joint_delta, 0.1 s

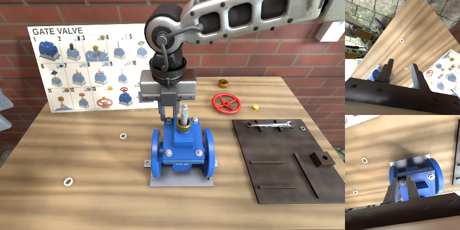R joints 109 11 -110 98 -72 72 79, 395 8 160, 0 0 -100, 3 -100 0, 20. L joints 145 73 -122 129 -65 97 -7, 301 284 274, 0 0 -100, 87 50 0, 43. Torso joints 353. Base. Head 0 49. Camera 118 0 476, 66 0 -75, 0 -100 0

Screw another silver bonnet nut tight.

R476504528499477525228500 B500500500
